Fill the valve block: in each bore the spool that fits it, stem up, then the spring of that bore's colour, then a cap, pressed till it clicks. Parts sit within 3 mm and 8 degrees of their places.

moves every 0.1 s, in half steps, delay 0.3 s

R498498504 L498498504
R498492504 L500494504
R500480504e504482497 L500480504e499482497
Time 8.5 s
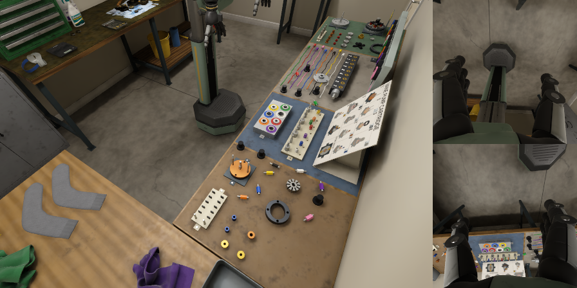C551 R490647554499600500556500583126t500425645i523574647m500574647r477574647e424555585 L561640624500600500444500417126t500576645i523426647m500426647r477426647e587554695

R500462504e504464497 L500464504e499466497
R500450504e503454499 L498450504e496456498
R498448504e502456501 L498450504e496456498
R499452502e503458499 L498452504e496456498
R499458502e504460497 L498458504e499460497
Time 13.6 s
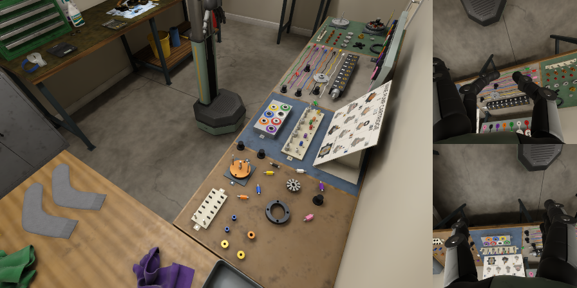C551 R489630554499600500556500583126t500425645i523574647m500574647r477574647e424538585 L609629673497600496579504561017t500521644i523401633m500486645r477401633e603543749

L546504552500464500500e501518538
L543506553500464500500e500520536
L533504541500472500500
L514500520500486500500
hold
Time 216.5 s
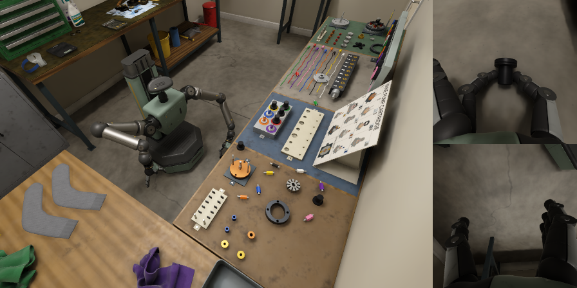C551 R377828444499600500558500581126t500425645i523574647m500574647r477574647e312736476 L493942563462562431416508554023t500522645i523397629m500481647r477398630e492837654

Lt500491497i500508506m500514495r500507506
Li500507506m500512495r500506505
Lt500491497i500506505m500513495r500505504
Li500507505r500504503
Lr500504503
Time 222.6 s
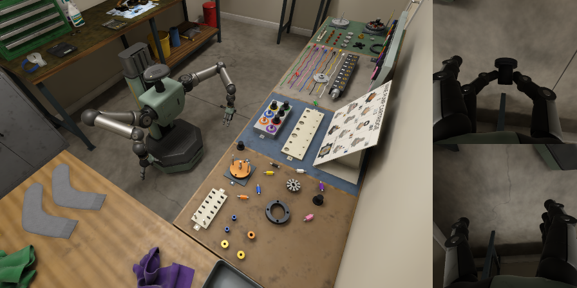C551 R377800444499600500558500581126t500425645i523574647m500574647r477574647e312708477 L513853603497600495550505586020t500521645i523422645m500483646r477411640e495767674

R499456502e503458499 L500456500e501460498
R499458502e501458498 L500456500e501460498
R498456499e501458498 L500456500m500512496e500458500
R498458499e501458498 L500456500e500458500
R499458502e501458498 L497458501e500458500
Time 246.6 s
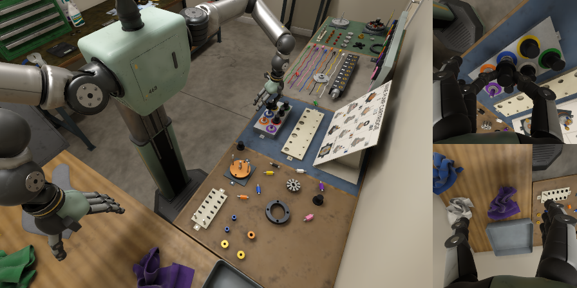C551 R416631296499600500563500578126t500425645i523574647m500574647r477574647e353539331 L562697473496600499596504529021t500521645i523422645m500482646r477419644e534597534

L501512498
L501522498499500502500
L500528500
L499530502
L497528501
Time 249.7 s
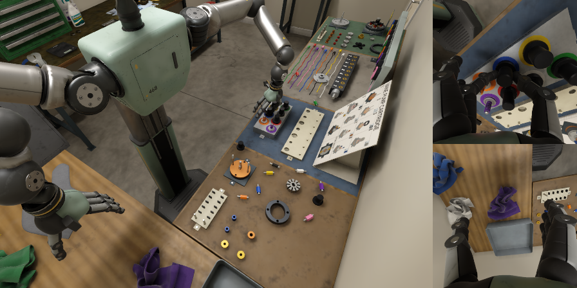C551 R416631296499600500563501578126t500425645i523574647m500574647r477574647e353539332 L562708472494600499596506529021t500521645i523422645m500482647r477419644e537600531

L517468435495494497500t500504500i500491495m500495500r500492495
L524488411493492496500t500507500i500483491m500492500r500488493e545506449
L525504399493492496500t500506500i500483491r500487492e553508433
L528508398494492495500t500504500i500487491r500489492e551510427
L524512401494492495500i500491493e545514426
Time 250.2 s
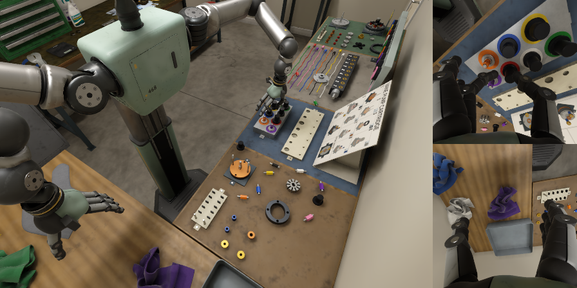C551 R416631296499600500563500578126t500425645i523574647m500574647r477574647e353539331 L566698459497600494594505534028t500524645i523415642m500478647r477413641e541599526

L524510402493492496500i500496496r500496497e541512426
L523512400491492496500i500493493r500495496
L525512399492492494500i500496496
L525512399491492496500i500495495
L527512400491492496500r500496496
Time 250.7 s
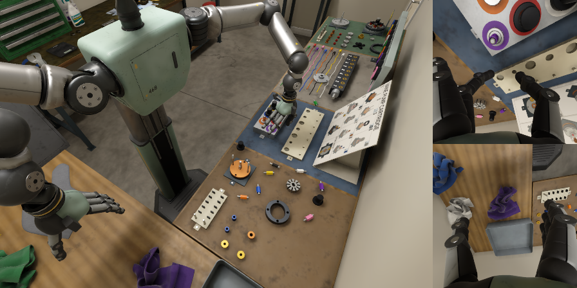C551 R416631296499600500563500578126t500425645i523574647m500574647r477574647e353539332 L573701431501599487591504540036t500528645i523403634m500474647r477404635e553603506

L526512401494492495500
L526510401494492495500r500497497
L525510399491492496500r500497498e510514411
L525510399491492496500e505512413
L526510401492492494500r500496496e500516409
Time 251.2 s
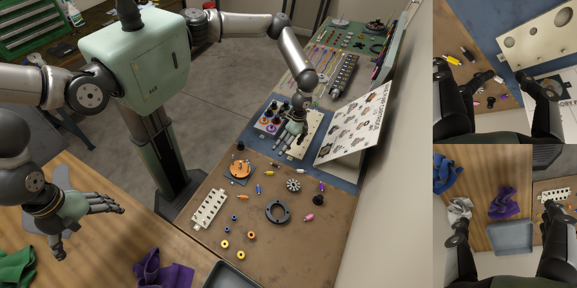C551 R416631296499600500563500578126t500425645i523574647m500574647r477574647e353539332 L582704400506598480588504548036t500528645i523402633m500474647r477401632e559608484

L526512401492492494500r500498498e494516412
L526510401492492494500
L525510403491492496500
L523510404491492496500
L522510410494492495500
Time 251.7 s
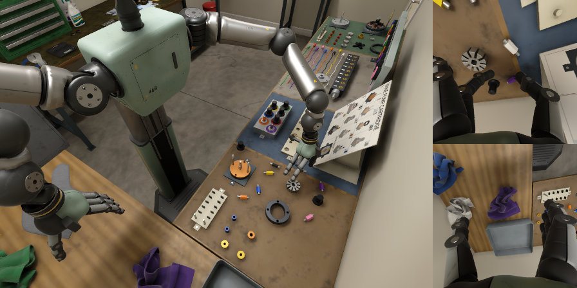C551 R416631296499600500563500578126t500425645i523574647m500574647r477574647e353539332 L588708374512596475584504553036t500528645i523402633m500474647r477398629e559611459

L521508421494494495500
L517506439495496497500
L509502469
hold
hold
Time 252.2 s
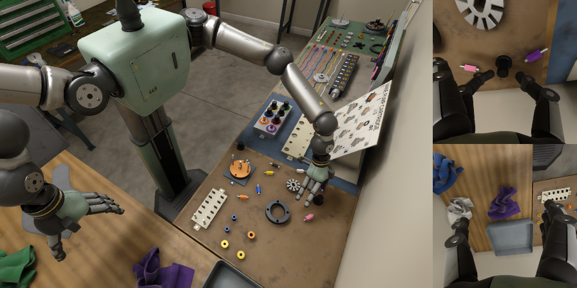C551 R416631295499600500563500578126t500425645i523574647m500574647r477574647e352539332 L594710351516594470581505558036t500528645i523402633m500474647r477397629e551616435

hold
hold
L499498502
L500506500
L502518501499500497500
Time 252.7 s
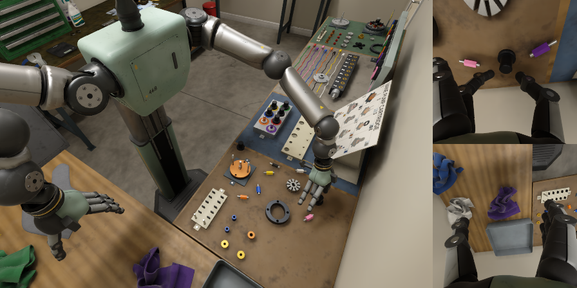C551 R416631296499600500563500578126t500425645i523574647m500574647r477574647e352539332 L595710350516594470581505558036t500528645i523402633m500474647r477397629e550616434

L501528503t500499500m500502500
L501530503t500496499i500496497m500507498r500502502
L501524503t500498500i500495496m500502500r500500501
L498514504t500495500m500504500
L496504503t500496500m500504500
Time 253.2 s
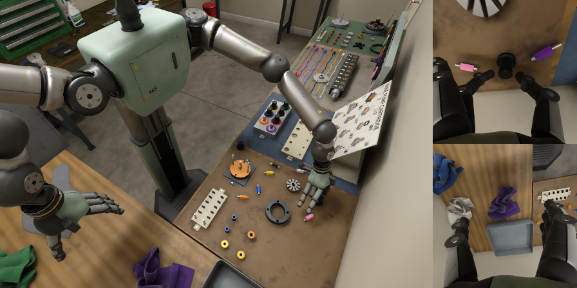C551 R416631296499600500563500578126t500425645i523574647m500574647r477574647e352539332 L595716349517594470581504558034t500527645i523402633m500476647r477397629e548619431

L498500504t500495500m500505500
Lt500495500m500505500r500499499
Lt500495500m500505500
Lt500499500m500503499
Lt500496498i500501501m500508497r500501500
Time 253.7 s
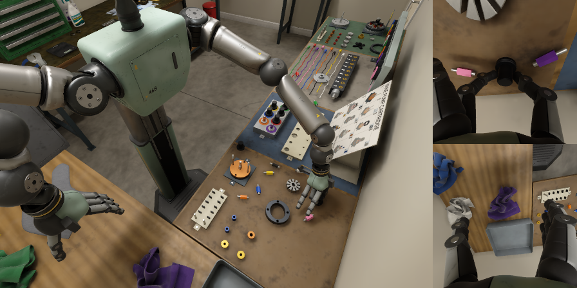C551 R416631296499600500563500578126t500425645i523574647m500574647r477574647e352539332 L595718349517594469581504558023t500522645i523399630m500481647r477399630e546621430

Lt500493497i500505504m500512495r500504504
L497498505i500508506m500511496r500507506
Lt500492497i500507506m500512496r500507505
L499496506t500492498i500506505r500506505
Li500507504r500505504
Lt500493498r500506504
Li500503502r500504502
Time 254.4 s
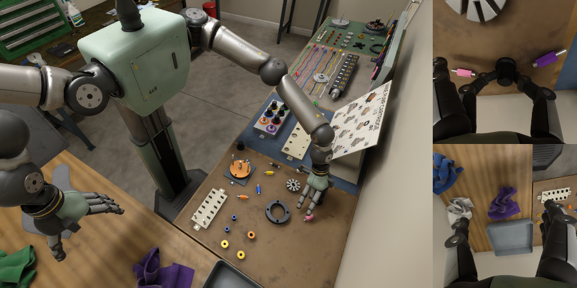C551 R416631296499600500563500578126t500425645i523574647m500574647r477574647e352539332 L595718349517594469581504558021t500521644i523405636m500482646r477407637e547621431

hold
L498492504
L498476504
L498458508
L491438522500504500500
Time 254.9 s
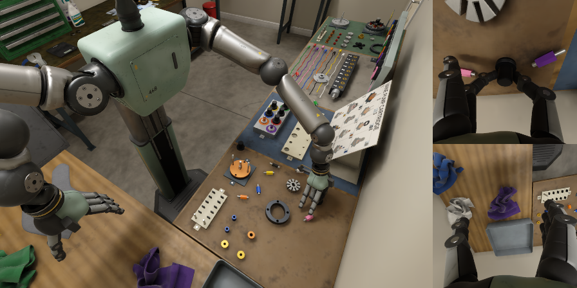C551 R416631296499600500563500578126t500425645i523574647m500574647r477574647e352539332 L595718349517594470581504558021t500521645i523414642m500482646r477416643e547620431

L485428544499508502500
L476434571499510502500e543460595
L468452591500510500500e536468607
L463470602500510500500e526478615
L461480606499510502500
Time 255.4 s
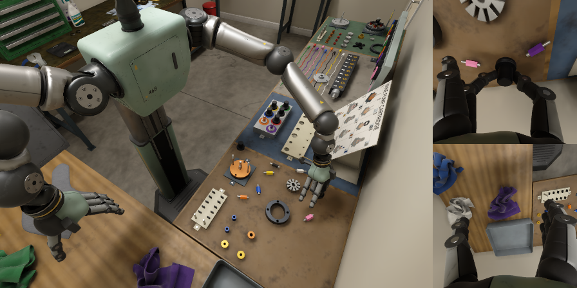C551 R416631295499600500563500578126t500425645i523574647m500574647r477574647e352539332 L593704355516594469583505555021t500521645i523413641m500482646r477417644e556611448

L461488606501510503500
L461492606502510501500
L461492606500510500500
L461492606499510502500
L462492604499510502500
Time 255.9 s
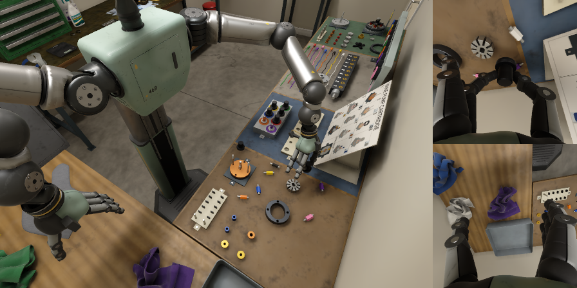C551 R416631296499600500563500578126t500425645i523574647m500574647r477574647e353539332 L582697386513594468588504547021t500521645i523413641m500482646r477417644e560607479

L461492606500510500500
L460492603502510501500
L459490605502510501500
L462490604500510500500
L462492604499510502500
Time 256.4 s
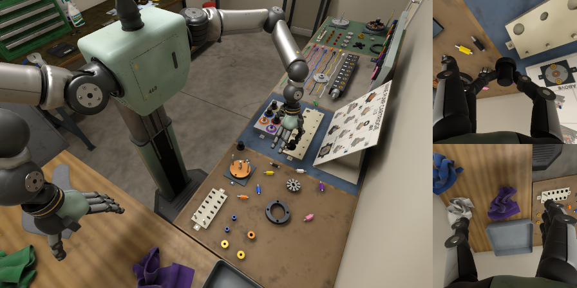C551 R416631296499600500563500578126t500425645i523574647m500574647r477574647e353539332 L573696411511593466592504539021t500521645i523413641m500482646r477417644e552604508

L463494598499510502500
L467496589500510500500
L474506565
L485514539502504501500
L493512519
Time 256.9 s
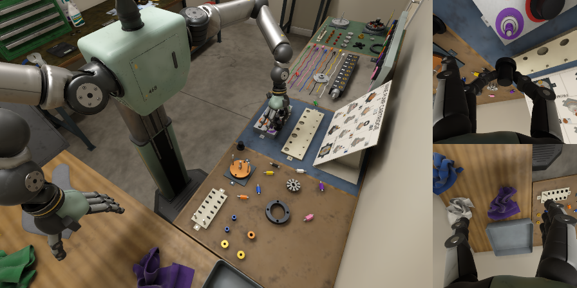C551 R416631296499600500563500578126t500425645i523574647m500574647r477574647e353539331 L563694439507593465595504530021t500521645i523413641m500482646r477417644e536598532

hold
hold
hold
hold
hold
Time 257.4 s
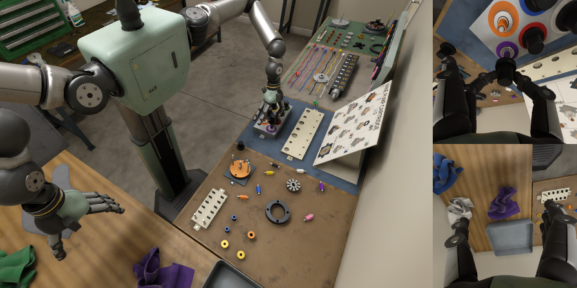C551 R416631296499600500563500578126t500425645i523574647m500574647r477574647e353539331 L561696446506594466596504528021t500521645i523413641m500482646r477417644e533598535

hold
L498498499
hold
L498498499
hold
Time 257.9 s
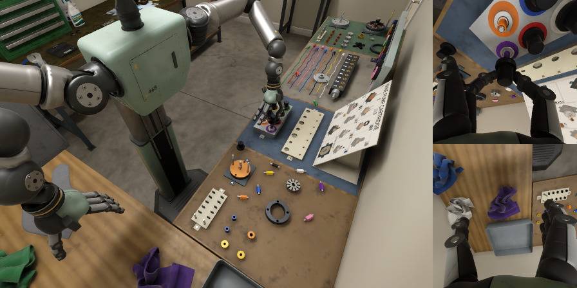C551 R416631296499600500563500578126t500425645i523574647m500574647r477574647e353539331 L561696446506594466596504528021t500521645i523413641m500482646r477417644e533598535

hold
L498510499498500499500
L499524497
L498530499499500497500
L497530501
L499528502
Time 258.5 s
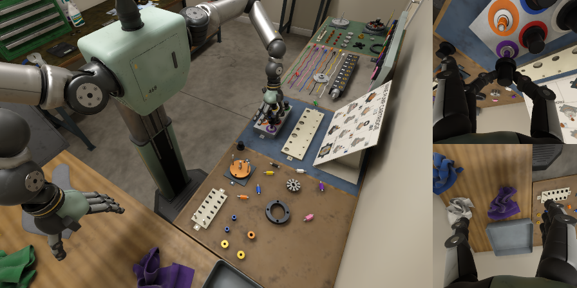C551 R416631296499600500563500578126t500425645i523574647m500574647r477574647e353539331 L561698446506594465596504528021t500521645i523413641m500482646r477417644e534598534

L499524502
L497518501
L497514501
L497510501
L499508502
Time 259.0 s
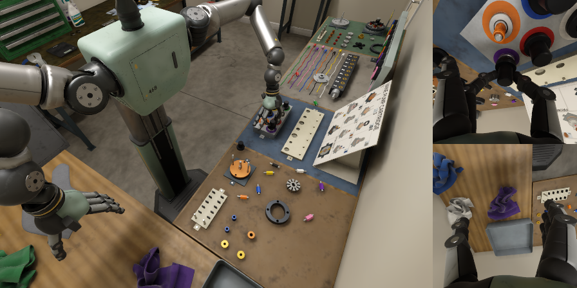C551 R416631296499600500563500578126t500425645i523574647m500574647r477574647e353539331 L561706445507593465596503528021t500521645i523413641m500482646r477417644e536600532

L499510502
L498512499
L497518501
L497524501
L498526504
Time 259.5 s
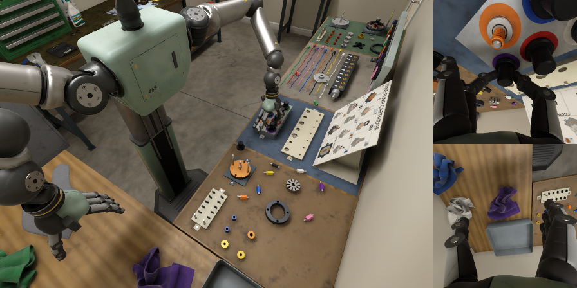C551 R416631296499600500563500578126t500425645i523574647m500574647r477574647e353539331 L561709445507593465596503528020t500521645i523413641m500482646r477417644e536601531

L498528504
L497532505
L499532506
L499522506
L499510506
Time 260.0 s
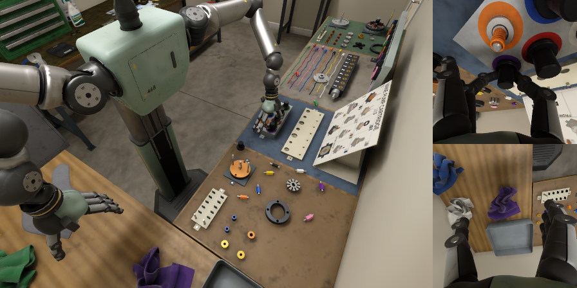C551 R415631296500600500563500578126t500425645i523574647m500574647r477574647e353539331 L561710445508593464596503528020t500522644i523413641m500483644r477417644e537602531

L497502505
L498498504
L498494504
L498490504
L498490504
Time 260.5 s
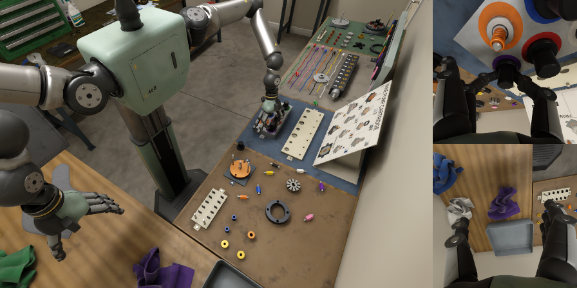C551 R416631296499600500563500578126t500425645i523574647m500574647r477574647e353539331 L561710445507593465596503528020t500522644i523413641m500483645r477417644e537602531

hold
hold
L497474501500500500500t500494499i500499499m500509497r500495497
L496454500502500501500t500498500m500503499r500498499
L487442496505498503500t500501500i500499500m500499500r500499500
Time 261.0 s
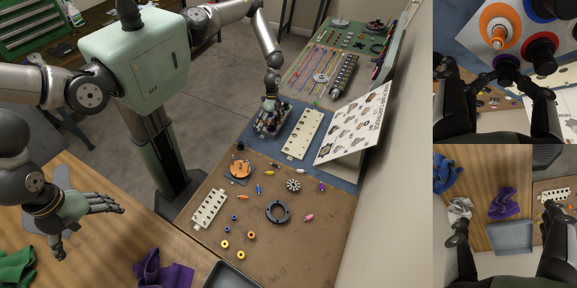C551 R416631296499600500563500578126t500425645i523574647m500574647r477574647e353539331 L561709445507593465596503528021t500521645i523413641m500482646r477417644e536601531

L473442487511494505500i500498499r500501500
L452460476514492507500t500504500i500493495m500494501r500495497
L433484465514492507500t500507500i500489492m500492500r500489493e541510453
L420508458516492508500t500506500m500492500r500489492e555514434
L417524457519492507500t500504500r500487490
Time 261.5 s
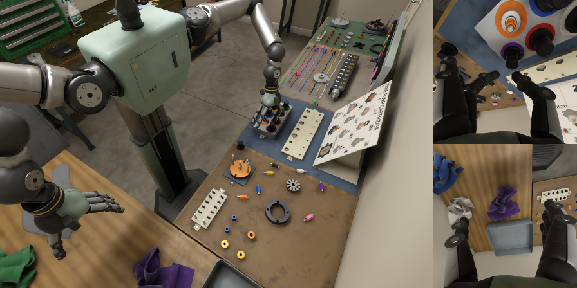C551 R416631296499600500563500578126t500425645i523574647m500574647r477574647e353539331 L553696442504596473594505532024t500523645i523412640m500481647r477415642e537600531

L412536457519492507500i500489491
L414540458518492509500r500491493
L417540459516492508500i500493494r500493494
L425536463514492507500r500496496
L440526473513492506500i500499499r500497497
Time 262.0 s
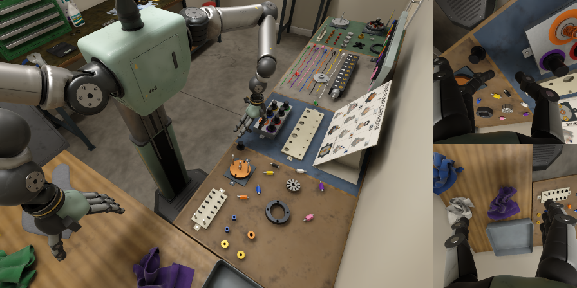C551 R416631296499600500563500578126t500425645i523574647m500574647r477574647e353539331 L533703431500599488592505539036t500528645i523401632m500474646r477402633e553607506

L456518481509494504500i500499499
L478510491
L494504499
hold
hold
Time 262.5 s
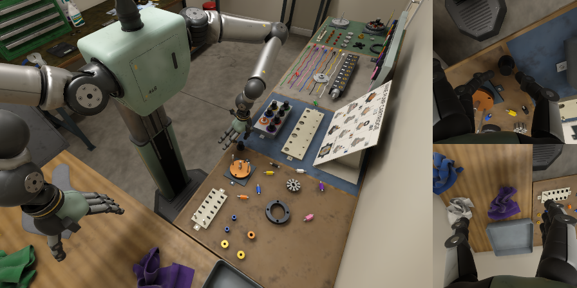C551 R416631296499600500563500578126t500425645i523574647m500574647r477574647e353539332 L519710424496600498589505545036t500528645i523398629m500474646r477397629e557615485

hold
L499498502
L502500501
L506504501e502492496
L505510503e501496498
L504518502500500500500
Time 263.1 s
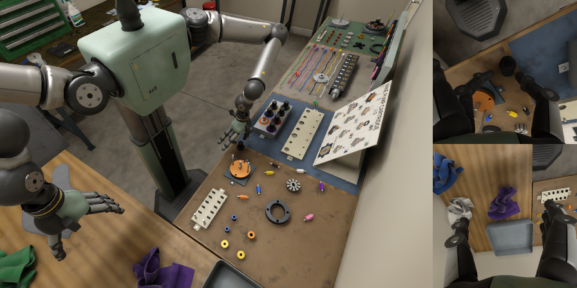C551 R416631296499600500563500578126t500425645i523574647m500574647r477574647e353539332 L519710424495600497589505545036t500528645i523397629m500474646r477397629e557615486

L500528504t500499500
L499532502t500496499i500502501m500505499r500502502
L497526501t500498500i500500499m500501500r500500501
L499514502t500495500i500499499m500504500
L499506502t500495500i500498499m500504500
